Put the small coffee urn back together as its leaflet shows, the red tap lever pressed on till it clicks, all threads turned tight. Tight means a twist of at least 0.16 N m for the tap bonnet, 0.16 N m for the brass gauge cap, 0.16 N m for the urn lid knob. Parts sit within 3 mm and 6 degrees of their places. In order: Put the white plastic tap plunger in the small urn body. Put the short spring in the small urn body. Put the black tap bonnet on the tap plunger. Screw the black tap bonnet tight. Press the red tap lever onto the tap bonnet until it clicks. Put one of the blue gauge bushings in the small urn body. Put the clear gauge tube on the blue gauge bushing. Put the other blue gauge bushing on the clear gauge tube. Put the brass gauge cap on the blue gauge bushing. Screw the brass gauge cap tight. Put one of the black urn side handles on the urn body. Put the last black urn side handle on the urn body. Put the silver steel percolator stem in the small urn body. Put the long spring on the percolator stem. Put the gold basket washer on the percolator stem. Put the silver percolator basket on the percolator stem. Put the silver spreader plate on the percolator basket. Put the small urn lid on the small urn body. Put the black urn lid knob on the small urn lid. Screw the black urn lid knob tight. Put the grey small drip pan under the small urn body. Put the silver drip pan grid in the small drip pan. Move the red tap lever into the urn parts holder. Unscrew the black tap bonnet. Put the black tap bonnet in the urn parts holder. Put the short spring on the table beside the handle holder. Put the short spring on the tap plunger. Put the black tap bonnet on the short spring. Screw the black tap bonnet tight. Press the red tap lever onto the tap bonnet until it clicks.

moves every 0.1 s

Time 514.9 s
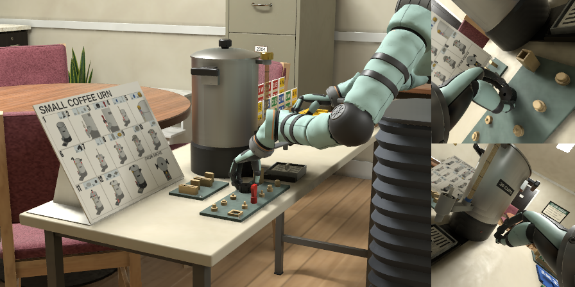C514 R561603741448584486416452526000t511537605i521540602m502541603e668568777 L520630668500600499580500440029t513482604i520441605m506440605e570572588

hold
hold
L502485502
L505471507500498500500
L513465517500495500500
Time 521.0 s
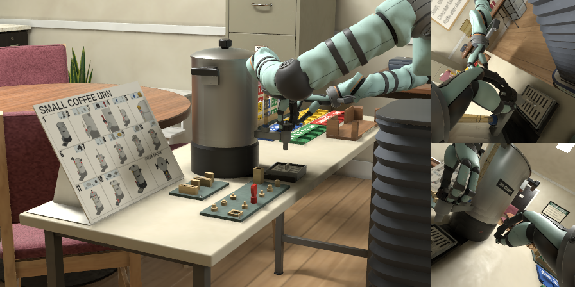C514 R561603741448584486416452526000t511537605i521540602m502541603e668568777 L549598709500600499444499417035t512486605i520438605m506437605e545553621

L501498499500448501500t500503500e508511473
L501498499501447501500
L501498500501446500500
L501499500501446500500t500499500i500499500e521528503
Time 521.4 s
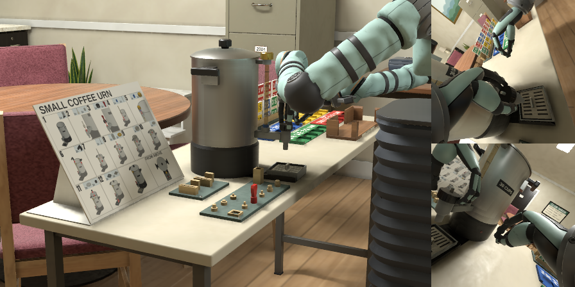C514 R561602741448584486416452526000t511537605i521540602m502541603e669568777 L550598709500600499522499402040t513488605i520436605m506434605e549559613

L501498501501446501500
L501498501500445501500
L501498500500446502500
L501498499500446502500
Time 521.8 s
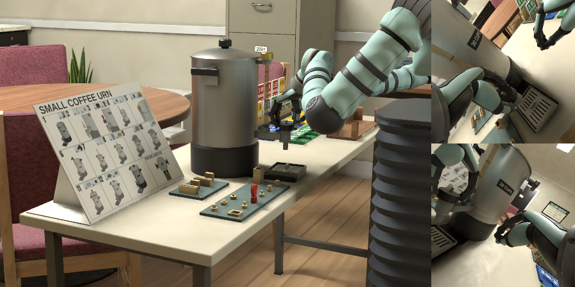C514 R561603741448584486416452526000t511537605i521540602m502541603e668568777 L549598709501600500587499450040t513487605i520435605m506434605e563573623

L501498500499446501500
L501499500499445501500t500497500i500503500m500503500
L502499499498446502500t500494500i500505500m500505500e555505556
L503499499498460502500m500505500e533496540
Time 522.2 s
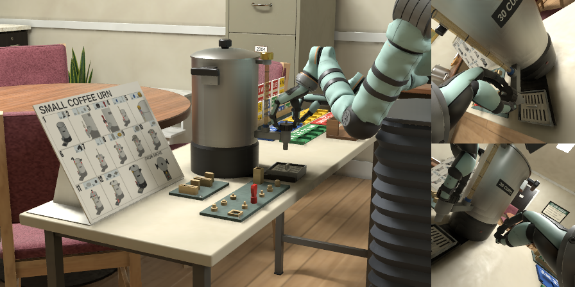C514 R562603741448584486416452526000t511537605i521540602m502541603e668568777 L550598709501600500596499527034t513484605i520438605m506437606e588582646

L502499499499482502500t500495500i500505500m500505500
Lt500499499i500501500m500502499
Lt501493498i499503499m499504498
Lt502486497i499505499m499507498
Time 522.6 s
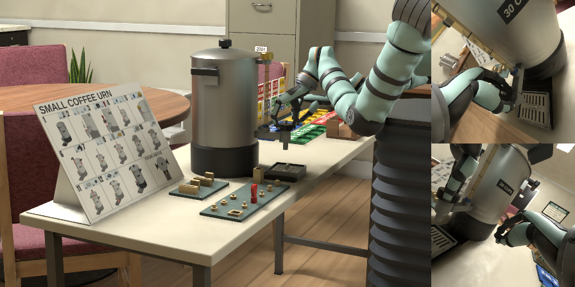C514 R561603741448584486416452526000t511537605i521540602m502541603e668568777 L550598709500600500593500536031t513482604i520439605m505438605e592581650

L501498499500504500500t502483496i499508498m499508497
L500497500500521500500m500508498e466498476
L500498499500539500500i499509498m500509497
L500498498500548499500
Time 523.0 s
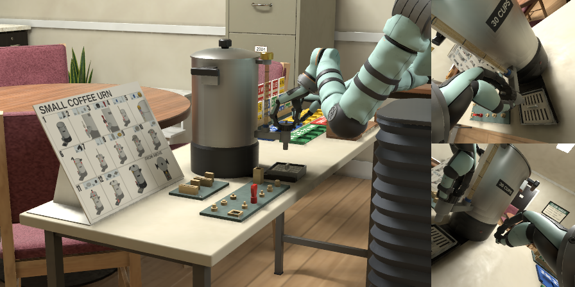C514 R562602741448584486416452526000t511537605i521540602m502541603e668568777 L550598709499600500600501496029t513481604i521439605m505439605e578580640

L500498499500550499500
L501498499500550499500t500485496m500508498
L501498499500550499500
L501498499500550499500
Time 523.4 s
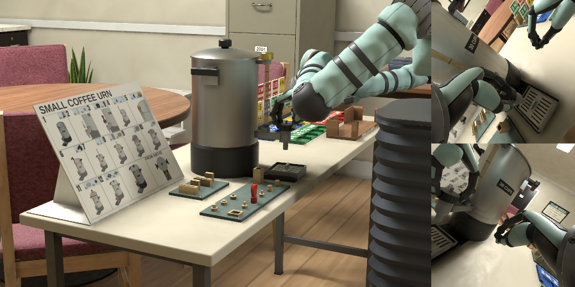C514 R561603741448584486416452526000t511537605i521540602m502541603e668568777 L550599709499600499569500428029t513481604i521440605m505439605e554566621

L501498499500550499500
L501498499500549499500
L501498499500549498500
L501498499500550498500
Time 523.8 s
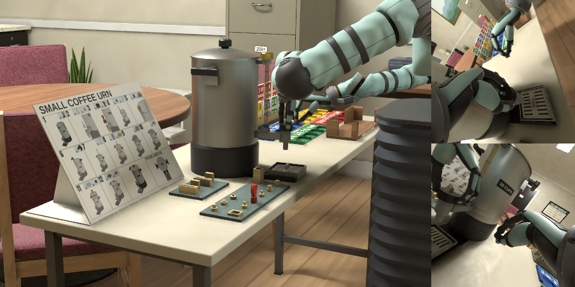C514 R561603741448584486416452526000t511537605i521540602m502541603e669568777 L550599709499600499501499400029t512481604i520440605m505439605e544552613

L500498500501550499500e489481509
L500498500501549499500
L501497500500546499500t500488497i499505499m500506498
L501497500500528499500t500496500i500502500m500502500
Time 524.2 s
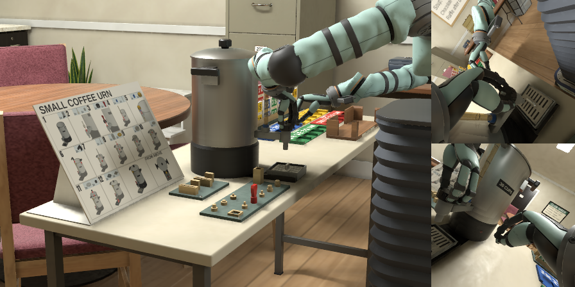C514 R561603741448584486416452526000t511537605i521540602m502541603e669568777 L549598709500600500437500422030t513482604i520440605m505439605e541546620

L502497499t499500500i500499500m500499500
Lt500501500i500498500m500498500
L502497499500495501500t500501500i500498500m500497500
L501498499500476501500t500501500i500497500m500497500
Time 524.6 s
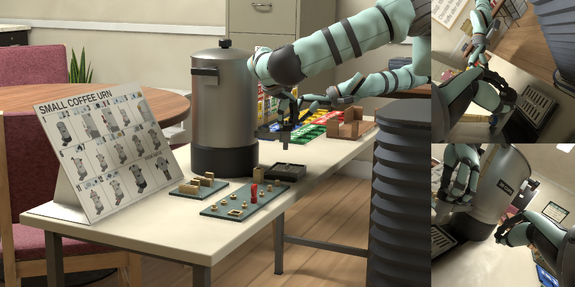C514 R561603741448584486416452526000t511537605i521540602m502541603e669568777 L550598709499600500442500419035t512485605i520438605m505437605e541545620

L501499499500456500500t500503500i500496500m500496500e502503478
L501499499500448500500i500497500
L501499499500447500500i500498500
L501498500501446501500e514527499
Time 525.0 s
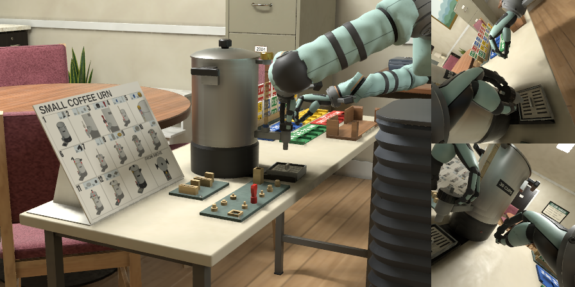C514 R561602741448584486416452526000t511537605i521540602m502541603e669568777 L550598708500600498515498401040t512487604i520435605m505433605e542548613

L501497501501445501500t500501500i500499500m501500500
L500498501501445501500
L500498500501446502500
L500498500500446502500
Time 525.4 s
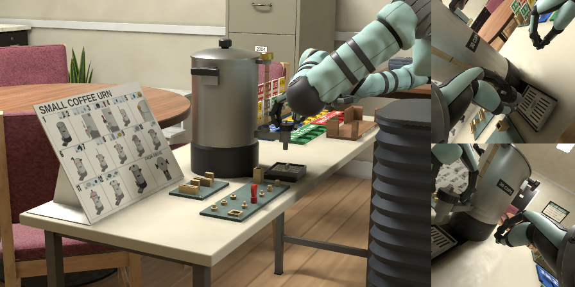C514 R561603741448584486416452526000t511537605i521540602m502541603e668568777 L550598709501600500583499444041t512487604i520434605m506433605e551563621

L501498500499445502500t500497500i500503500m500503500
L501498500499445502500t500495500i500505500m500505500
L501498500500450502500m500505500e575534552
L502500499499468502500t500495500i499504500m500505500
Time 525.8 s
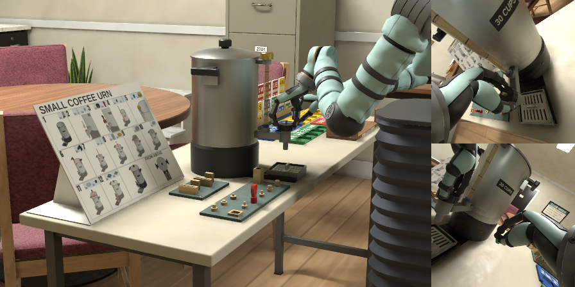C514 R561603741448584486416452526000t511537605i521540602m502541603e668568777 L550598709501600501599498516034t512484605i521438605m506437605e577579641

L502501498498491502500t501500500i499504500m500505500
L500500498500520501500t501496499i499502500m500503499
L500500498500543501500t501490498i499505499m499506498
L501500497499553500500t501483496i499508498m500508497
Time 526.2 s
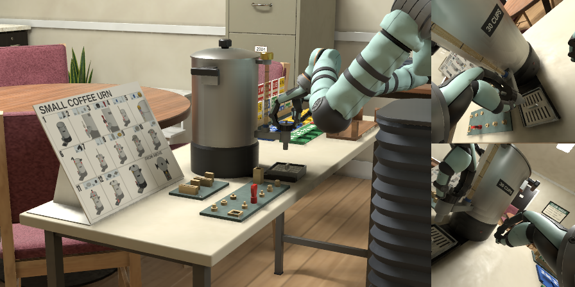C514 R561603741448584486416452526000t511537605i521540602m502541603e668568777 L550598709499600500598501478031t513482604i520438605m505439605e568576634

L501499498499555499500t501485497m500507498
L501499499500555498500t500485496i499509498m500508498
L502499499500555498500
L502499498500555499500
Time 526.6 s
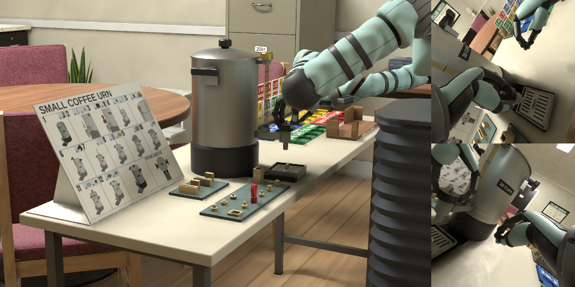C514 R561603741448584486416452526000t511537605i521540602m502541603e668568777 L550599709499600499549499413030t512481604i520438605m505439605e548558617

L502499498500556499500t501486497i500509499
L501499498500555498500
L501499499500554498500
L500499499500554499500
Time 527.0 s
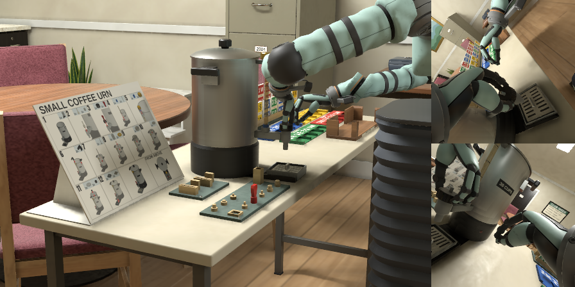C514 R561603741448584486416452526000t511537605i521540602m502541603e669568777 L550599709499600499467499405029t511481604i521439605m505439605e540544615

L501498499501551499500t502489498i499506499m500507499
L502498500501531499500t500496500i499502500m500502500
Lt500500499i500499500m500499500
L502498499t500500499i500498500m500497500
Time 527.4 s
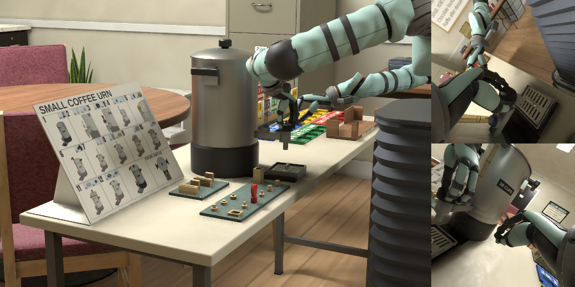C514 R561603741448584486416452526000t511537605i521540602m502541603e669568777 L550598709500600501435500424032t511483604i520439605m504438605e539542621

L501498499500495500500t500500499i500497500m500497500
L500498499500476500500t500501500i500496500m500497500
L501499499499456501500t500504500i500496500m500496500e500499479
L502499499500448500500t501505501i500497500m501497500
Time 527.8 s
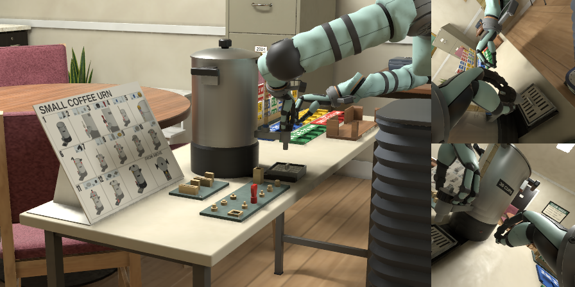C514 R561603741448584486416452526000t511537605i521540602m502541603e669568777 L550599708499600498475498403039t511486604i521435605m504434605e539542616

L502498500501447500500t502504501
L502498500501446501500
L501497501501445501500t501500500
L500497501501445501500
